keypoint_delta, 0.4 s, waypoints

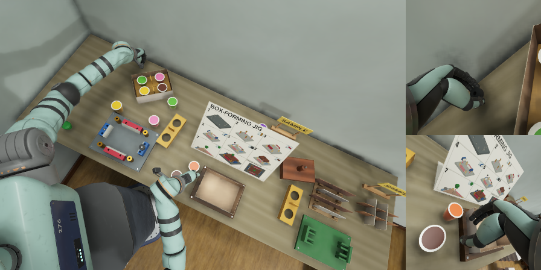R 29 849 82, 0 100 0, 89 1 45, 36, tips 12 15 105, 18 64 105, 4 64 105. L -221 919 683, 0 100 0, -31 0 -95, 19, tips 13 -23 104, 18 -54 105, 3 -55 105. Base. Camera 964, 10 95 30, 99 -11 0

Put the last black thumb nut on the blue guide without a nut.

R500500500503499502495499498t500499500i500500500m499499500 L511430440505500513491500487t502484495i499510497m500506498 B500500500
